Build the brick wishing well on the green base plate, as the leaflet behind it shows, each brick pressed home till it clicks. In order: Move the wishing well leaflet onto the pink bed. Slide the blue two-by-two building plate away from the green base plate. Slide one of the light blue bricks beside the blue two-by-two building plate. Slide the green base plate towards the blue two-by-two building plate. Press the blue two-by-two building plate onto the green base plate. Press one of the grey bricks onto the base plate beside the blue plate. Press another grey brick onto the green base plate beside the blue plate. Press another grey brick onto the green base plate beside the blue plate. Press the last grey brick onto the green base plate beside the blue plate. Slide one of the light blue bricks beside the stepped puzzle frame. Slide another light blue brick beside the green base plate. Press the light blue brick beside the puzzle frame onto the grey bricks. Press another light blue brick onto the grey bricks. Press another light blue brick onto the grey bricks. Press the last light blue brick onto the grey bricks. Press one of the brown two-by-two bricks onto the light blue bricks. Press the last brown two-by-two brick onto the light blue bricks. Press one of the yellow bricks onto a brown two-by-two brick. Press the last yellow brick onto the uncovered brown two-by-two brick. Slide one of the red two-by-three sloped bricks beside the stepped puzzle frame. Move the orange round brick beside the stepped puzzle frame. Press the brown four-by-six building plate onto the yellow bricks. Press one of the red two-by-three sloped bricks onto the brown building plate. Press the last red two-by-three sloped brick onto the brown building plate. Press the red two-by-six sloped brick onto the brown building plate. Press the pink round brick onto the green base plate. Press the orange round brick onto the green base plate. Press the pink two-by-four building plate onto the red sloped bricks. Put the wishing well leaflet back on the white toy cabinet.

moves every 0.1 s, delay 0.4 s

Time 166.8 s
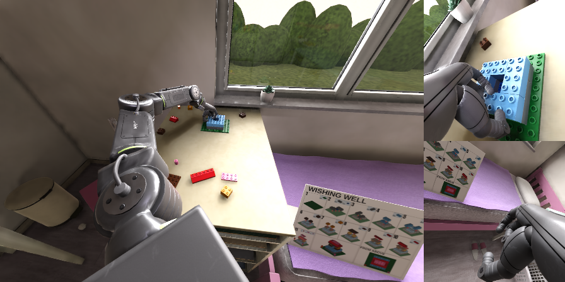C542 R642604185500600500573500568022t514515590i513563592m505537562r492534555l482533550e569564120 L498611420502600498418500443017t514482591i514442592m505462553r491464547l482465543e443555345 E555541

L555491510503481504500m500500505r500502504l500501503
L557494511504478504500m500500505r500501505
L558497511504476505500m500501504l500500501e558491510
L558501512504476504500m500501503
L557505511504478504500m500500502r500500502
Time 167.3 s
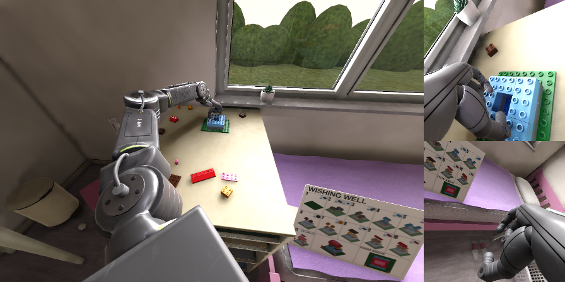C542 R642604185500600500573500568022t514515590i513563592m505537562r492534555l482533550e569564120 L508607422501600499424500435022t514485591i513437592m505463556r492465549l482466544e449553347 E555541

L550507510503482503500l500500501
L539509507502487503500l501500501
L526508504502492502500l501500501
Ll500500501
L504502500l500500501
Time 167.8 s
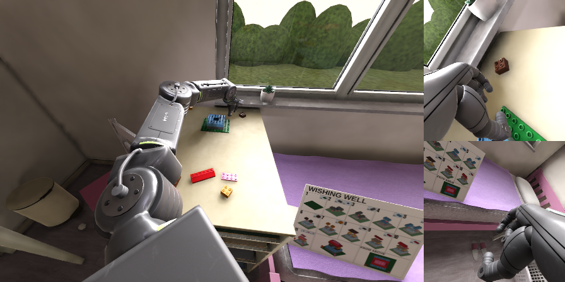C542 R642604184500600500573500568022t514515590i513563592m505537562r492534555l482533550e569564120 L532606427494600503449499414022t514485591i513436592m505464562r492466555l481467547e474549351 E555541

Ll500500501
hold
Ll500500501
Lt503498501i500498501m500500501
Lt521486503i500485505m499501513r500500504l500500501
